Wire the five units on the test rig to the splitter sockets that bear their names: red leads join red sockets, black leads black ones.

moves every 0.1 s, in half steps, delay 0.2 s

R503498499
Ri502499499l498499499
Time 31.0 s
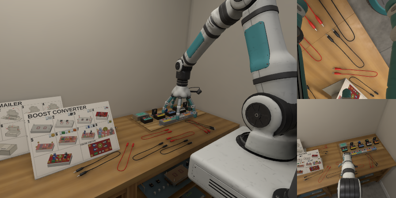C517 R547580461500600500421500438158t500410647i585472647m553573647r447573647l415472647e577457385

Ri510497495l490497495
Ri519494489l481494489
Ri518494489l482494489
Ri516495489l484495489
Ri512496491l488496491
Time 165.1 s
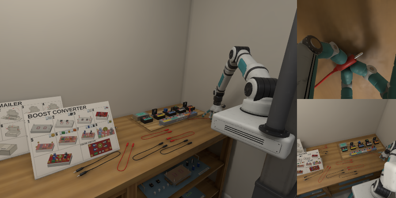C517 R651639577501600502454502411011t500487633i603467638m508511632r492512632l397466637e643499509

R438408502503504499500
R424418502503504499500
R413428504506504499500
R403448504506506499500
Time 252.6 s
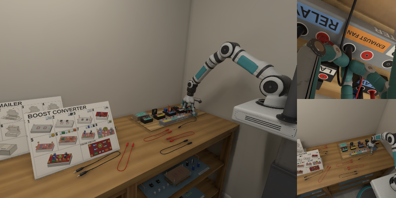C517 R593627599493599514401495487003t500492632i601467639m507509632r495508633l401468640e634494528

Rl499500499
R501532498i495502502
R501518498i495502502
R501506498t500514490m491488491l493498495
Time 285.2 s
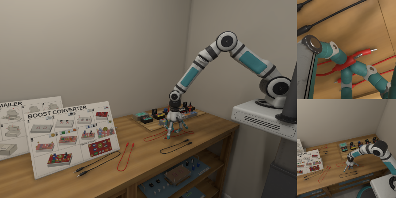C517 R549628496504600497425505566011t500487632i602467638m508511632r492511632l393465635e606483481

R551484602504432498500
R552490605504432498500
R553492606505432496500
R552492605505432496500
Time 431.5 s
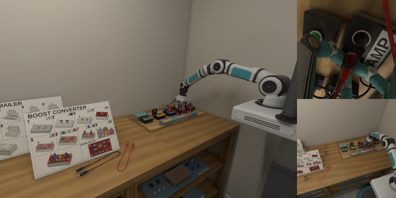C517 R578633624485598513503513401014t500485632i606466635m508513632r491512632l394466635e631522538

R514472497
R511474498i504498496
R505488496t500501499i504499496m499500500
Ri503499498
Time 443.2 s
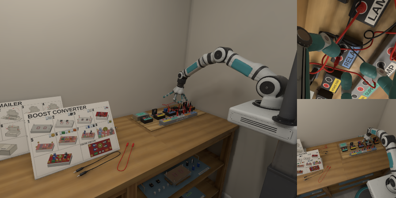C517 R567611608486598512510514401038t500474633i613463629m516522633r484522633l387463629e624502525

R437502397499474494500t500502499m499498499r501499499
R437504397499474494500t500506496i496501503m496495496r503495497l502501502
R437504397501476496500t500499500i500499500m499499500r500499500l500500499
R437504397501476496500t500503498i498501502m497497498r502497498l501500501
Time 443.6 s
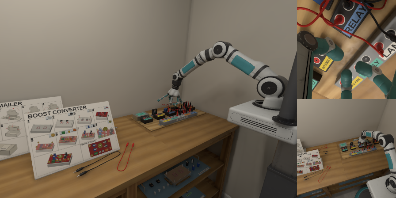C517 R554611586488599510529513405026t500480632i613463629m513517633r487517632l387463629e617494515

R439504398499474494500t500498503i502500498m500501502r500501502l499499499
R439510398499474494500t500501500i500501500m499499500r501499500l500499500
R439514398498476496500t500498502i502499498m501501502r500501502l500500499
R439518398499476497500m501501501
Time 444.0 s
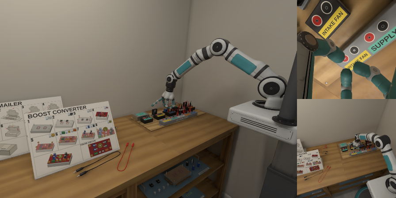C517 R540613564491599509546512412022t500482632i611464630m511515632r489516632l387463629e610491505

R440520399499476497500l499500499
R439520401498476496500
R439520401498476496500
R438520400499476497500
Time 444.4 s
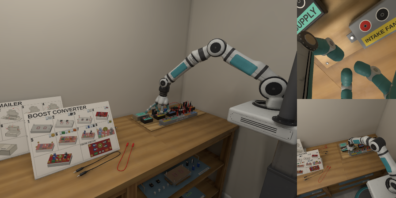C517 R526617542492599507562510422023t500480633i613463629m512516633r489516633l387463629e602492496

R439520398499476497500
R439518398497476498500
R440520399497474498500
R439520401499474497500
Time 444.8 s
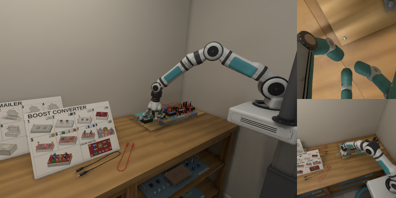C517 R513622520494600505575508434024t500480633i613463629m512516633r489516633l387463629e593497487

R439520401499476497500
R438520400497476498500
R439520401497476498500
R439520401498476499500
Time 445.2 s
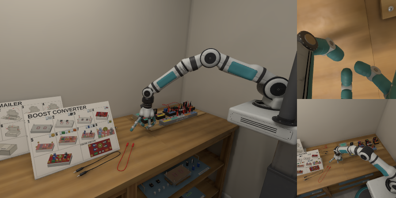C517 R499627499496600504586505449024t500480633i613463629m512516633r489516633l387463629e585506477

R444522404498478499500
R450522413498480499500
R464518439497484501500
R479512464497490501500
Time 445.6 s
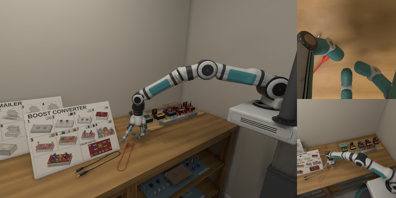C517 R486632478498600502594502465024t500480633i613463629m512516633r489516633l387463629e579521467

R493504486
R499500494
hold
hold
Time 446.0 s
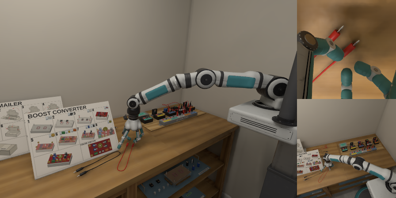C517 R482635471499600500596501471024t500480633i613463629m512516633r489516633l387463629e577532463

hold
hold
R506496502
hold
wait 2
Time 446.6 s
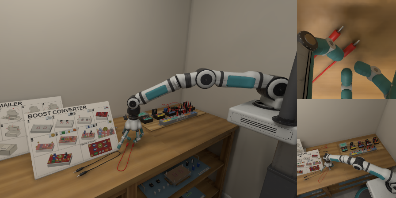C517 R482635471498600500596502471024t500480633i613463629m512516633r489516633l387463629e577532463

R507516507500506500500t500498500m501501500r499501500
R509534516500512500500t500497500m502502500r498502500
R510536514500510500500
R507526507
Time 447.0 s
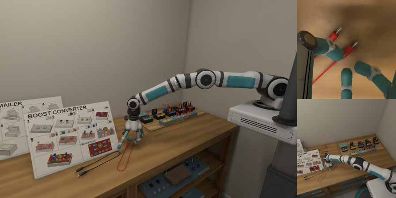C517 R482637472499600500595501468025t500479633i613463629m512517633r488516633l387463629e577533463

R504516501
R504510498
R501502491
R502500487
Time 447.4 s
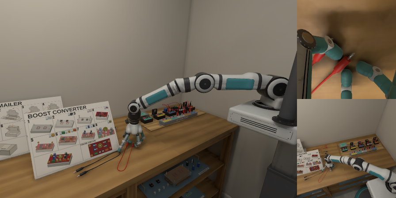C517 R483643473499600500594501465029t500477633i613463629m513518633r487518633l387463629e577538464

R502498489
hold
hold
R503498499t500502500m498498500r501498500
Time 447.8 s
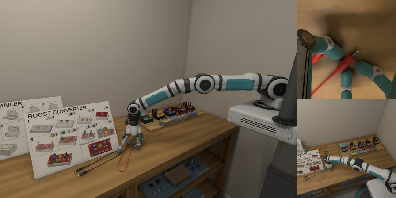C517 R482643471499600500594501465029t500477633i613463629m513518633r487518633l387463629e577539463

Rt500502499i499501501m499499499r501498499l501500501
Rt500502499i495502504m498498499r502498499l505502504
Rt500502499i494502505r502498499l506502505
Ri495502505l506502505
Rt500500501i504499497m500499500r500499500l496499497
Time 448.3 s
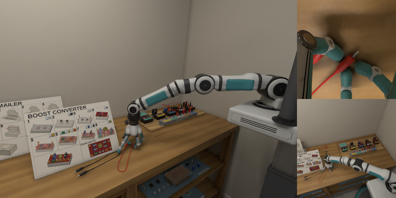C517 R482644471499600500594501465026t500479632i612464630m512517632r488517633l388463630e577539463

Rt500503501m498497500r502497500
Rt500504501m498497501r502497501
Rt500505500m497497500r503496500
Rt500505500m497496500r503496500
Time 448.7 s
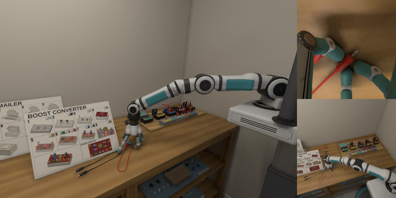C517 R482644471499600500594501465022t500480632i611464631m511515632r489515632l389464630e577539463

Rt500505500m497496500r503496500
Rt500499500m497496500r500500499
Rt500499499m497496500r500500499
Rt500499499m497496500
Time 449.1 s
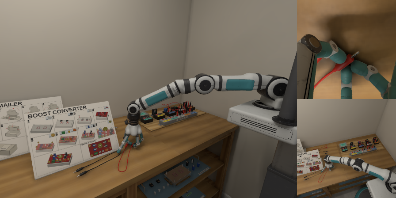C517 R482644471499600500594501465012t500486633i612464630m508511633r492512633l387463629e577539463

Rt500503499m500500499r501498499
R503498499t500504499i498500502m500500499r502498499l503501502
Ri496501503m500500498l504501504
Ri496501504l504501504
